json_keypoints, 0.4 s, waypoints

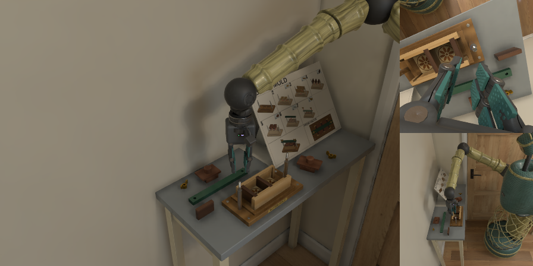R 729 56 167, -1 1 -100, 80 60 0, 27. Camera 301 778 805, 53 -66 -53, -80 -59 -6
{"arm": {"points": [729.3, 55.4, 286.9, 709.7, 42.3, 166.9, 747.6, 70.4, 167.0]}}

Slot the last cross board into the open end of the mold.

{"arm": {"points": [764.7, 110.6, 276.9, 741.6, 107.9, 156.8, 788.3, 114.7, 156.9]}}
